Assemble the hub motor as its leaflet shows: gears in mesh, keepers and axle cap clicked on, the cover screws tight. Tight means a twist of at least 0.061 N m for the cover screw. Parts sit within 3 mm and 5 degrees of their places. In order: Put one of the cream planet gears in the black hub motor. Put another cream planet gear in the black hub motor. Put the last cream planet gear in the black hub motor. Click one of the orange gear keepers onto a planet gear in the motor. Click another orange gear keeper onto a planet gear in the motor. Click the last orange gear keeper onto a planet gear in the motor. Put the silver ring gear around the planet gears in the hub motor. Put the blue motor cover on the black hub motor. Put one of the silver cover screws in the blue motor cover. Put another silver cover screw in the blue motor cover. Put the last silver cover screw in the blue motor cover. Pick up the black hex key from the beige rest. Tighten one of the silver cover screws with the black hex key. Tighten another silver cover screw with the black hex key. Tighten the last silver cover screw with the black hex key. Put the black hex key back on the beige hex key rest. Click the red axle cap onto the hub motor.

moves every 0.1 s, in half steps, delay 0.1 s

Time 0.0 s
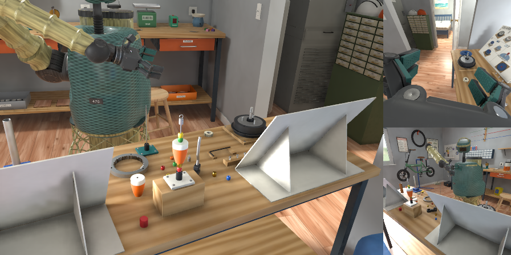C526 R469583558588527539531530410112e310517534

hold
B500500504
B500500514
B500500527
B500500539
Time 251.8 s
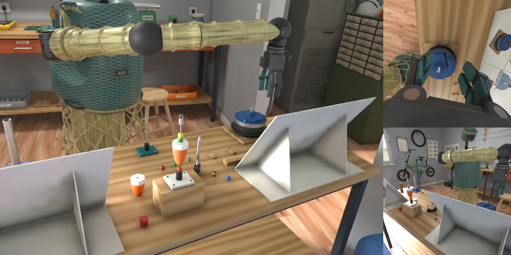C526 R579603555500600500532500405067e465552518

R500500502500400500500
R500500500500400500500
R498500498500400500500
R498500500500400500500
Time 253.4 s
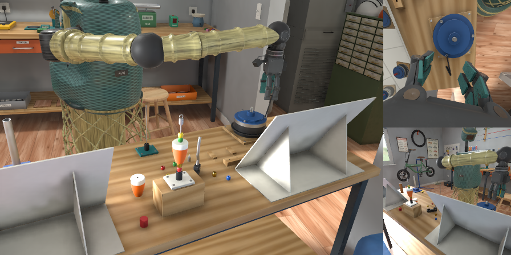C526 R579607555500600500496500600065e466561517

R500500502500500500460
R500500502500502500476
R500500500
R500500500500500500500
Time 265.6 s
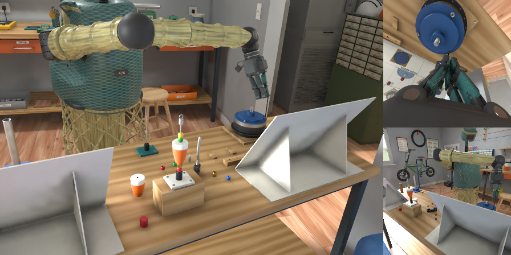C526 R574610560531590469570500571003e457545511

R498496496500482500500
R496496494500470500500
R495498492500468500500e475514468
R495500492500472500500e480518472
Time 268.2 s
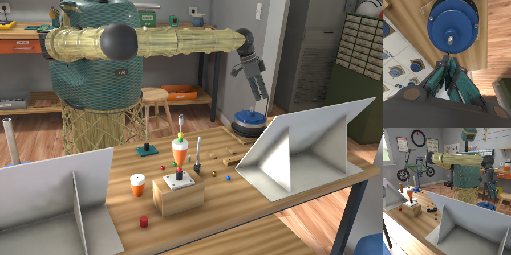C526 R572610556542591491521500598003e447552498

R500502500
R500504500
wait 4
R500500500
R500498500500496500500
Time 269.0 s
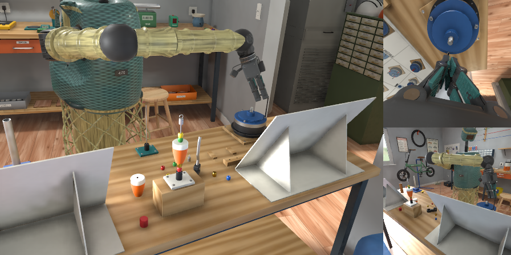C526 R572610556542590491521500598003e447552498

R500496498500492500500
R500496496500482500500
R502498494500472500500
R502500494500476500500
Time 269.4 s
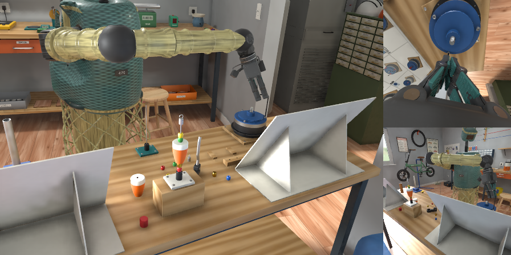C526 R572610556542591494513500599003e446552497

R500500494500484500500
R500502498
R500504500
R500504502
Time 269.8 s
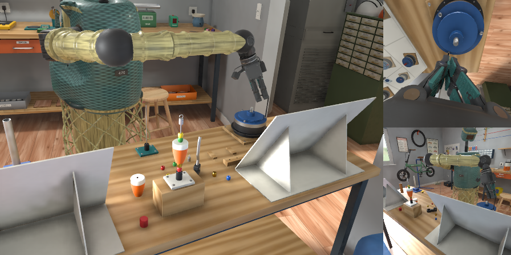C526 R572610554542591500500500600003e444555495

R500504502
hold
R500504500
hold
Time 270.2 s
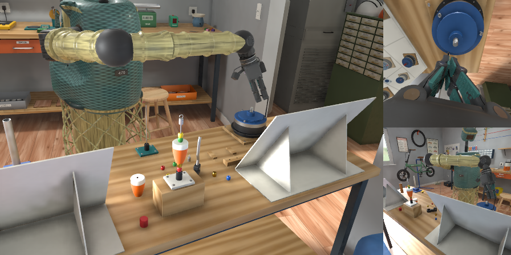C526 R572611555542591500500500600003e444555495

R500500500
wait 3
R500500500500500500530
hold
hold
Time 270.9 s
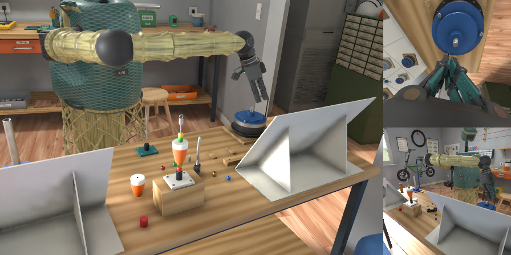C526 R572611555542591500500500600008e444555495

hold
hold
hold
hold
R504498502501500508500
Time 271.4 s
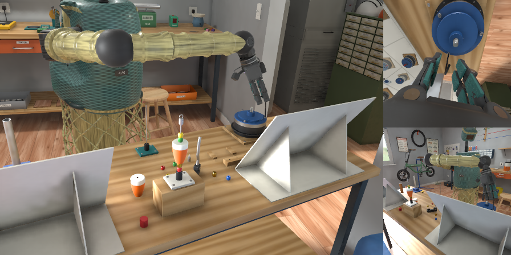C526 R572611555542591500500500600036e444555495

R510496501499500518503
R520494502499500532500e557496554
R526492502498500544503
R524492502497500542500
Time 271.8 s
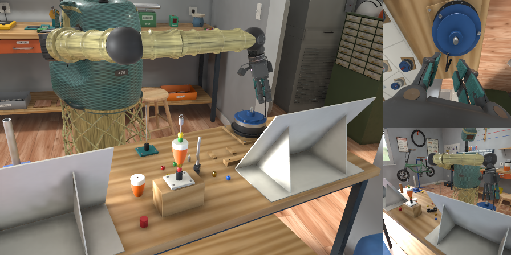C526 R575610555525597500500500600040e450554501

R520490502499500534500
R512492503498500524500
R508496501497500514500
R504500502499500508500
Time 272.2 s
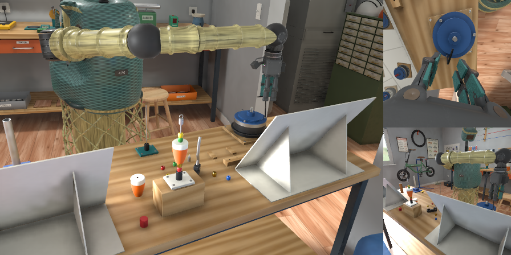C526 R579608555502600500500500600040e464553516

hold
hold
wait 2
R500500500500500500460
hold
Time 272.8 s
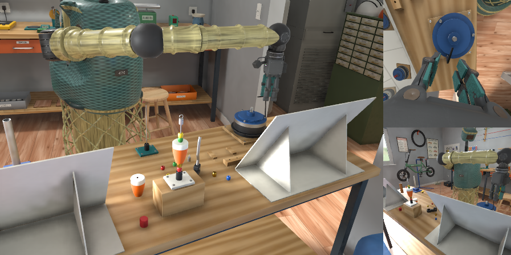C526 R579608555500600500500500600040e465553518

hold
hold
hold
hold
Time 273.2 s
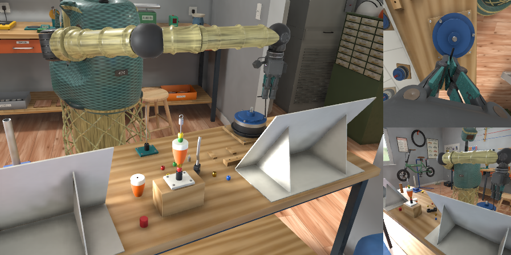C526 R579608555500600500500500600003e466553518

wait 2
R510500499500512498500
R520502498500526498500
R516504499500540500500
R506504498500544498500
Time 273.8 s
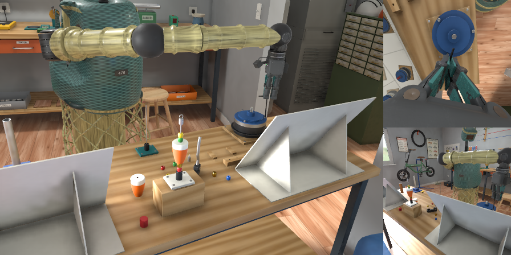C526 R581608555500600500509500600003e467553520

R502504496500530498500
hold
hold
hold
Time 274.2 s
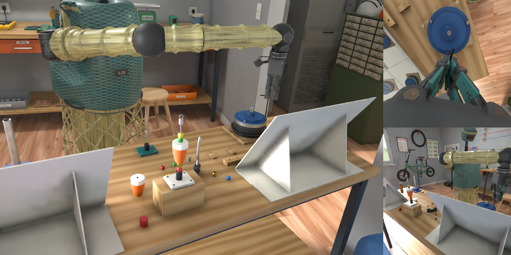C526 R582608554499600500530500595003e467553521

R500504500500512498500
R500504498500526498500
R498504496500538498500
R498504496500544498500
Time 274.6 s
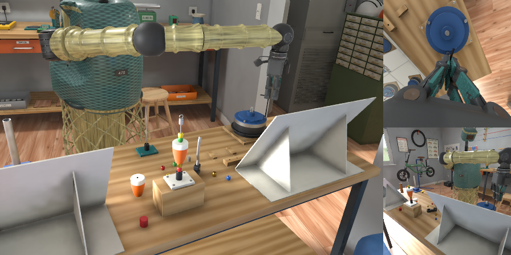C526 R582608554499600500540500592003e467553521

R500504496500530498500
R500504498500512500500
hold
hold
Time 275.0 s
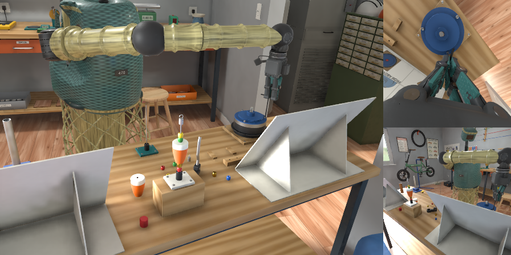C526 R582608554500600500559500581003e467552521

R500504498500512498500
R498504496500526500500
R498504496500538500500
R496504496500544500500
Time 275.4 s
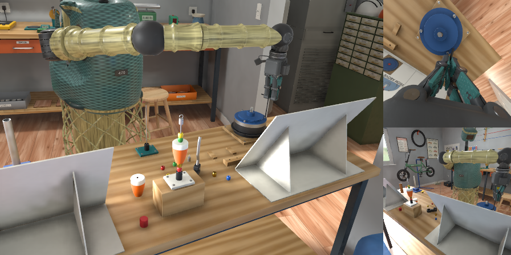C526 R582608553500600500566500575003e466552520

R498504498500530500500
hold
R500504500
hold
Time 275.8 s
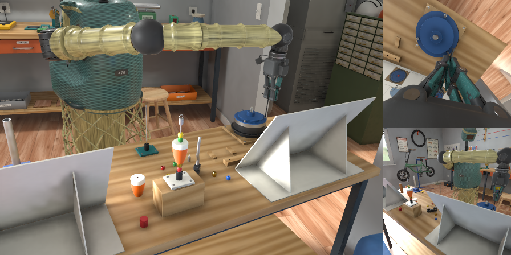C526 R581608553500600501581500559003e466551520

R500504500498502498500
R498504498498516498500
R498504498500532500500
R496504496500546500500
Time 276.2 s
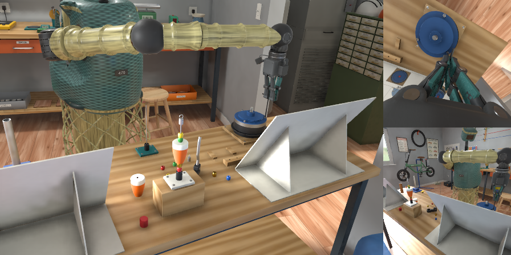C526 R581608553500600500584500555003e466550520

R496504498500554500500
R496504498500536500500
R498504498500514500500
hold
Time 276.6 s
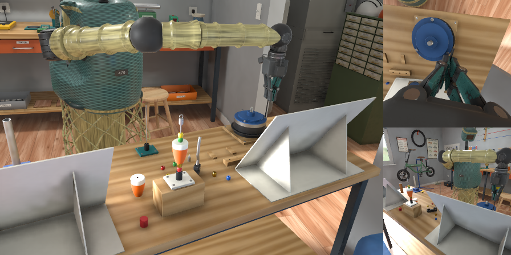C526 R580608552500600500597500526003e465549519

hold
R498504500498514500500
R496504498498532500500
R494504498500548500500
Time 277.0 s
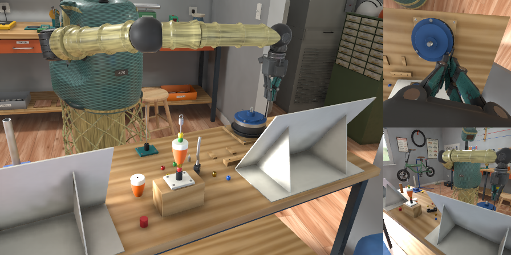C526 R580608552500600500598500520003e465549519

R494504498500556500500
R496504498500538500500
hold
hold
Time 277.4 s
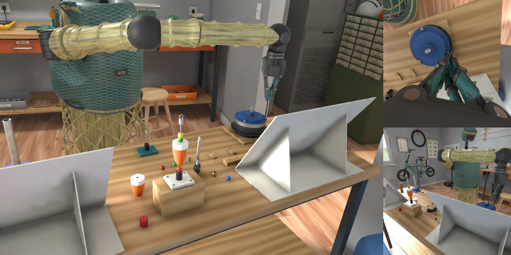C526 R579608552501600500599499490003e464547518

R502502500500484502500
R502502500500466502500
R502502500500474500500
R500500500
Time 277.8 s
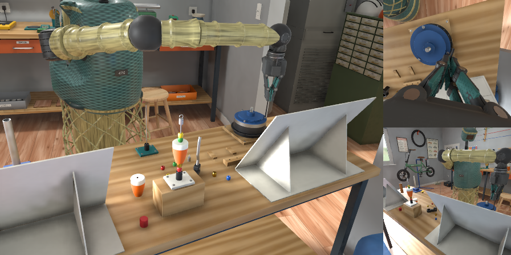C526 R580608552500600500600500500003e464548519

R500496500
R500490500
R498482500
R492476505498498500500
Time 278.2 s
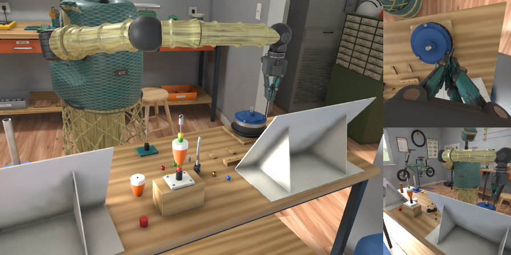C526 R580607552500600500600500503003e464548519

R477476516
R462482525500498500500
R452490530502496500500
R448498532502496502500
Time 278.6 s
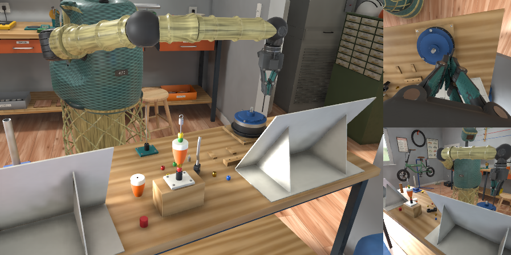C526 R577603555500600499600500504003e462544517

R450508530500496502500
R456512528
R467510519
R481506510502498502500
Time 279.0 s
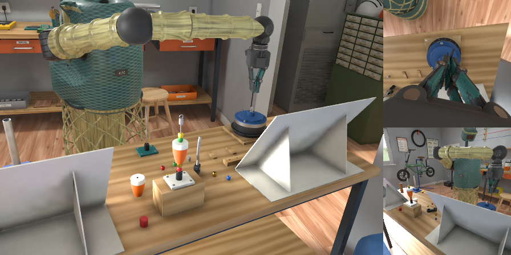C526 R565604562500600499600500507003e456541511

R492504505
R498502502500500500500
hold
hold
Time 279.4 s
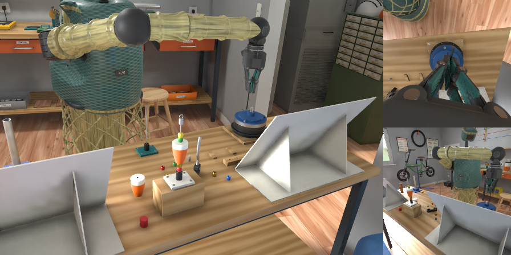C526 R562605564500600500600500508003e455542510

R492500505
R485500509
R483500511
R485500511
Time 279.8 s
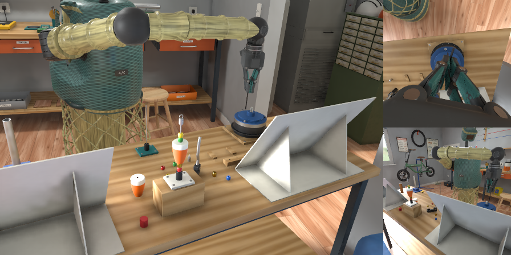C526 R561605564500600500600500508003e454541509

R491504507
R496506504
hold
hold
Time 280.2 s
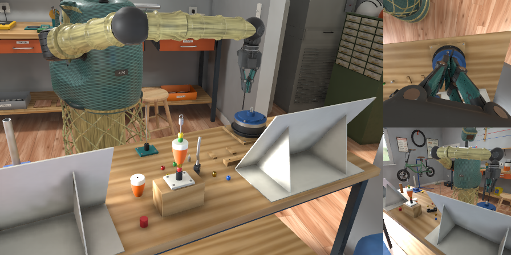C526 R558605566500600500600500508003e454541508

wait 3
R498500500
hold
R498500500
hold
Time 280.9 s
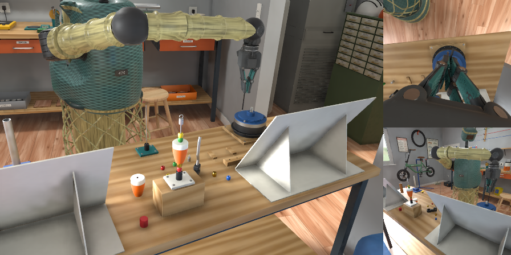C526 R558606566500600500600500508003e454541508

hold
R500500500
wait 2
R500502502
hold
R502504500
R502504500
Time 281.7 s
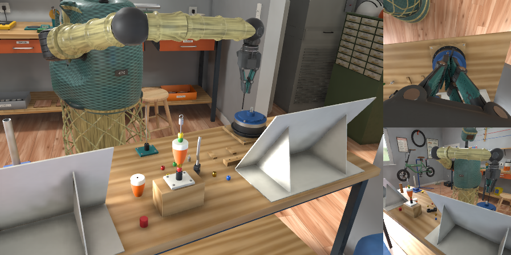C526 R558606567500600500600500508003e454541508

R500504500
R498504500
hold
R500500500
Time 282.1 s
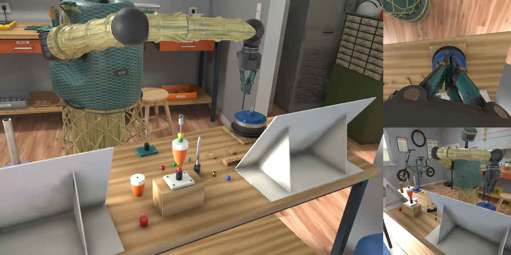C526 R558607566500600500600500508003e454542508

hold
hold
R498500500500524500500
R496500500500552500500
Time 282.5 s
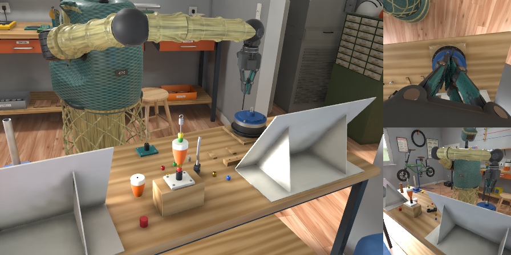C526 R558607566500600500600500506003e454542508

R492500501500576500500
R490500501500594500500
R490502503500600500500e493462511
R492502505500602500500
